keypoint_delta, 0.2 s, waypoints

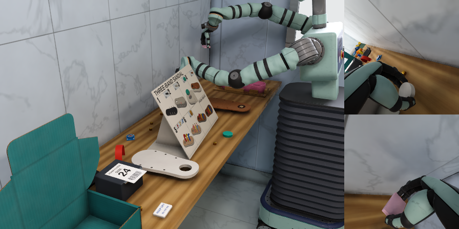R 185 427 1979, 0 100 0, -33 0 94, 41, tips 14 11 105, 20 65 105, 6 64 105. L -8 642 1660, 0 100 0, 73 0 69, 28, tips 13 -18 105, 20 -58 105, 5 -59 105. Base. Camera 695, -1 40 92, 100 2 0

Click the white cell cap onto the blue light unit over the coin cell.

R500500500495500514505500486t501511499i499496500m500494499 L500457508492500485508500514t500492499i500503500m500504499
